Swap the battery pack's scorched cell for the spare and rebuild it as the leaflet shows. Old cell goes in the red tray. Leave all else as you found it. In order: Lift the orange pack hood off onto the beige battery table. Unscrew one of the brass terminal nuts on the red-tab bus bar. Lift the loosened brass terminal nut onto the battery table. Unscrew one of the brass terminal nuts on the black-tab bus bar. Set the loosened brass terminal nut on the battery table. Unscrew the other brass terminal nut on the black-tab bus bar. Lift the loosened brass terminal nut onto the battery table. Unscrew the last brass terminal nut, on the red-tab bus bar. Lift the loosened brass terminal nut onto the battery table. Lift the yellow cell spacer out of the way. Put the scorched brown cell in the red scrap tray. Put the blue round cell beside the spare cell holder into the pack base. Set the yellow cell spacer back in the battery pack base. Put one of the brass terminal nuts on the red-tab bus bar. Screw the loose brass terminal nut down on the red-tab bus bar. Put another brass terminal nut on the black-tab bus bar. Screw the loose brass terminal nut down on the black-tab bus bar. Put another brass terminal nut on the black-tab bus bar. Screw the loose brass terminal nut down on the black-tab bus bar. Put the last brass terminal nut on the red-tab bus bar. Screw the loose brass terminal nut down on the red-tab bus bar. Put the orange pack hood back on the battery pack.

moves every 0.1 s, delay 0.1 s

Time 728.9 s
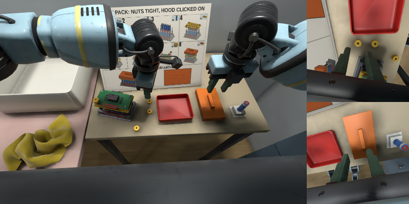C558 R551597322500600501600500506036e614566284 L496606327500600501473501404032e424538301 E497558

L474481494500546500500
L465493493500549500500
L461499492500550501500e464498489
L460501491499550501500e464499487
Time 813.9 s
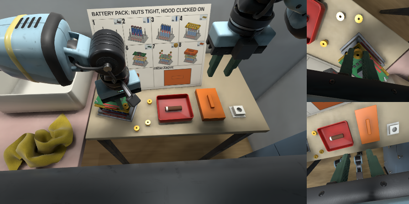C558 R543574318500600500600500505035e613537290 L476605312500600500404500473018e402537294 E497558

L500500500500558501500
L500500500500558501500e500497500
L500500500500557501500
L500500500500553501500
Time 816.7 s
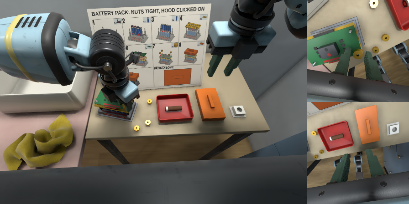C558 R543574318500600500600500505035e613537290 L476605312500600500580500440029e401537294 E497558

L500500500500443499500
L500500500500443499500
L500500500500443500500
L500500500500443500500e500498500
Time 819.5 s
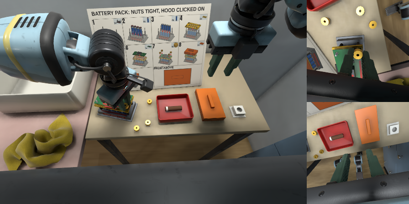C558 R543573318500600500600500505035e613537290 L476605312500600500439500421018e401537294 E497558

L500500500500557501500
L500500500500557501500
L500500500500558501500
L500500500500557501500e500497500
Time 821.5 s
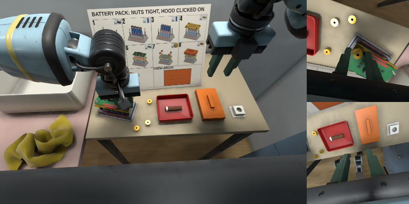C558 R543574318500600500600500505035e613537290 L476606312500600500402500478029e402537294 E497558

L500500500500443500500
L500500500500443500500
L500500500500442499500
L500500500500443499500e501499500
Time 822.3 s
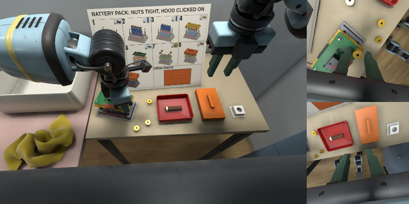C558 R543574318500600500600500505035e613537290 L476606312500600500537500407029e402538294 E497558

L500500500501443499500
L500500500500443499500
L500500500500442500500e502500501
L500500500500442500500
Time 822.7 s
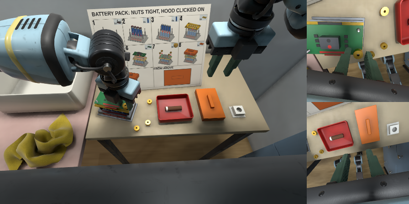C558 R543574318500600500600500505035e613537290 L476606312500600500595500468029e401538294 E497558

L500500499500443499500
L500500500500443499500e500499500
L500500500500443500500
L500500500500443500500
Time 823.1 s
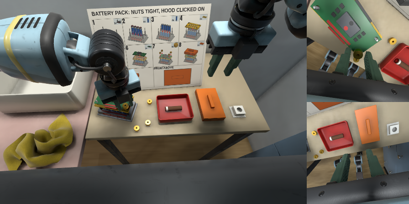C558 R543573318500600500600500505035e613536290 L476605312500600500586500551029e401538294 E497558

L500500500500443499500
L500500500500447499481e501499500
L500500500500467500500
L500500500500488500500
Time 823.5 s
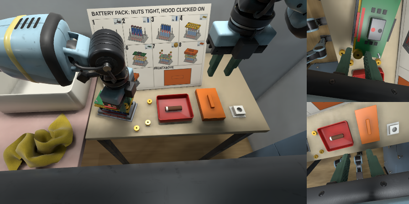C558 R543574318500600500600500505035e613537290 L476606312500600500524500597019e401538294 E497558

hold
hold
hold
L500501500500522500500
L500501500500544501500
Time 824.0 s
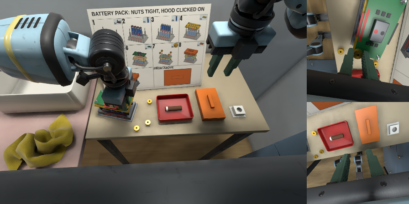C558 R543574318500600500600500505035e613537290 L476606312500600500524500597018e401538294 E497558

L500501500500553501500
L500501500500553501500e500498500
L500501500500553500500
L500501500500553501500
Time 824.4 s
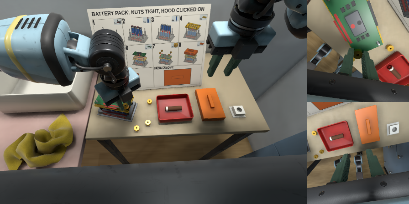C558 R543574318500600500600500505035e613537290 L476606312500600500585500552018e401538294 E497558

L500500500500553501500
L500500500500553501500e500498500
L500500500500553501500
L500500500500553501500
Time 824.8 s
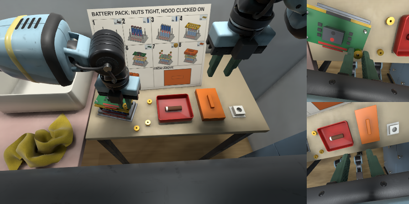C558 R543574318500600500600500505035e613537290 L476606312500600500597500475018e401538294 E497558

L500500500500553501500
L500500500500554501500e502497501
L500500500500554501500
L500500500500553501500
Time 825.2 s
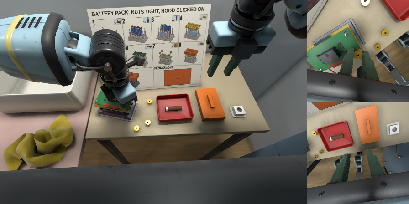C558 R543574318500600500600500505035e613536290 L476605312500600500549500413018e402537294 E497558

L500500500500553500500
L500500500500553500500e501498500
L500500500500553501500
L500500500500553501500
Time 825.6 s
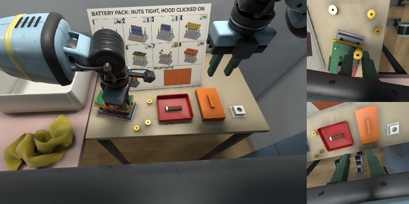C558 R543573318500600500600500505035e613537290 L476606312500600500472500404018e402537294 E497558

L500500500500554500500
L500500500500554500500e501498500
L500500500500554501500
L500500500500551501500
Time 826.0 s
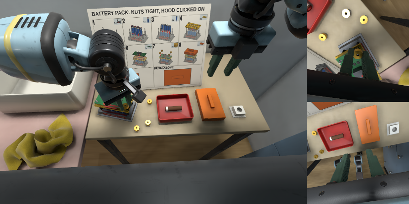C558 R543574318500600500600500505035e613537290 L476606312500600500411500454018e402537294 E497558

L500500500500498500500
hold
hold
hold
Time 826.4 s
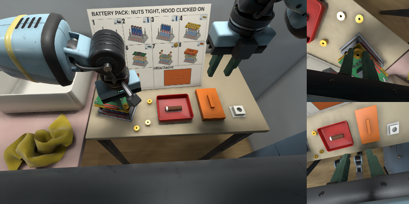C558 R543574318500600500600500505035e613537290 L476606312500600500408500461018e402537294 E497558

hold
L500500500500500500514
hold
L500500500500500500507
hold
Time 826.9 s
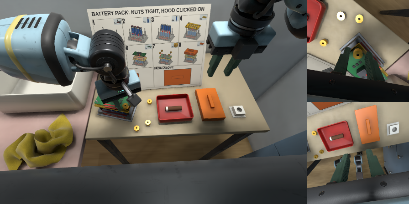C558 R543574318500600500600500505035e613537290 L476606312500600500408500461031e402537294 E497558

hold
L500497500
L500492500500500500503
L506488505500492500500
L514487511500481500500e515491506
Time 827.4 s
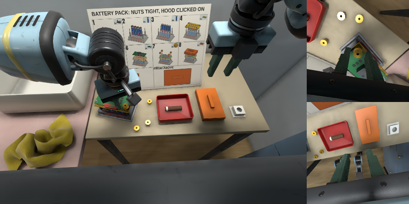C558 R543574318500600500600500505035e613537290 L476604312500600500408500461033e401537294 E497558

L524491519500468500500e526493510
L532497526500457499500e534498512
L534503527500453499500e539502512
L532507526500453500500
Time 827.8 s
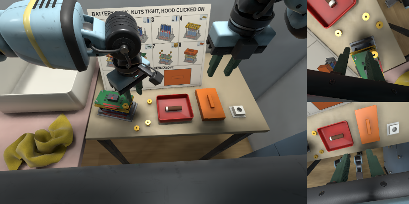C558 R543574318500600500600500505035e613537290 L486600320500600500435500424033e412534298 E497558

L522520518500459500500
L511536509500467499500
L503539504501475499500
L501531501501483500500
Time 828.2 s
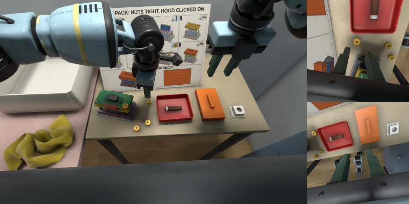C558 R543574318500600500600500505035e612537290 L496609327500600499490499400033e424540301 E497558

L500518500501490500500
L500507500
hold
hold
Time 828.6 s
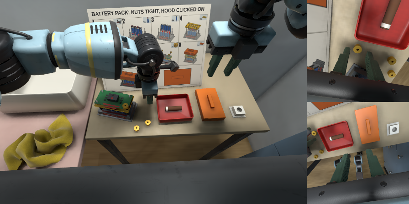C558 R543574318500600500600500505035e613537290 L496618328500600500508500400033e425545301 E497558

hold
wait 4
L500504500500500500497
L500508500
L501512500
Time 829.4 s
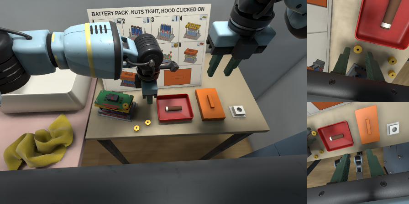C558 R543574318500600500600500505035e613537290 L496618328500600500507500400030e425545301 E497558

L501513500
L500511500
L500507501
hold
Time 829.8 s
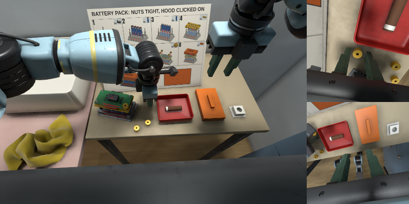C558 R543574318500600500600500505035e613537290 L496624328500600500507500400030e426548301 E497558

hold
L500500499500500500483
hold
hold
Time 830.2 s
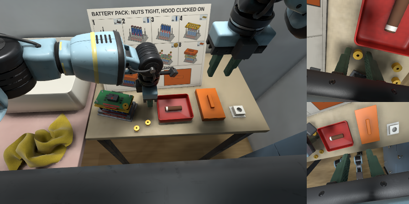C558 R543574318500600500600500505035e613537290 L496624328500600500507500400023e426548301 E497558

hold
hold
L500500500500500500493
L500500500500500500504
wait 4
L500490500500489500500
L500478500500476500500
L500464500500462500500e495479500
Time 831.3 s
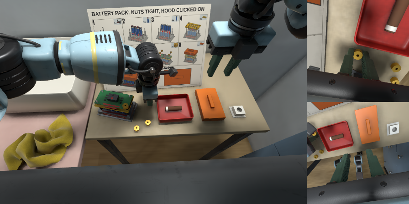C558 R543574318500600500600500505035e613537290 L496623328500600500514500401018e426548301 E497558

L499457500500452499500e495474500
L497456500500448499500e494474499
L493462500499447500500e492478498
L484475501499447500500
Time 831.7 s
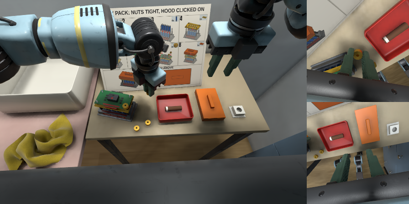C558 R543574318500600500600500505035e613537290 L496606328500600501572500431018e423538301 E497558

L473489502500446500500
L467496502500446500500
L466499501500447500500
L466500501500447500500e472494490
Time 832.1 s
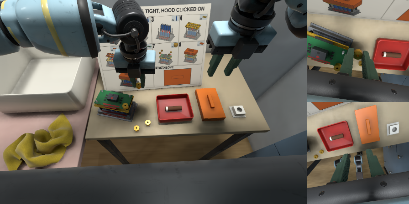C558 R543573318500600500600501505035e613537290 L485598328500600500600500504018e414533298 E497558

L466499502500447499500
L466499502500447499500
L465500502499447500500
L465499502499447500500
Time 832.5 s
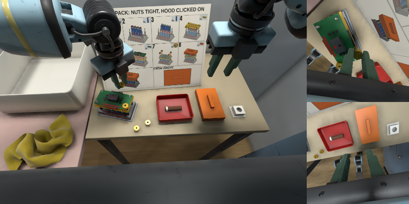C558 R543574318499600500600501505035e613537290 L470599329501600501566499575018e402531294 E497558

L467499502500448500500e478494487
L474499501500458500500
L481499501500470500500
L490500500500484500500
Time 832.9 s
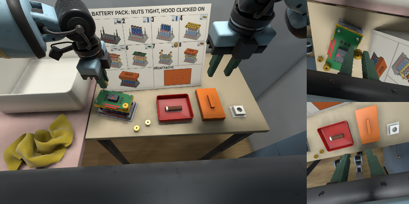C558 R543574318500600500600500505035e613537290 L457598330500600500499500600018e392530288 E497558

L497500500500495500500
hold
hold
L499503499
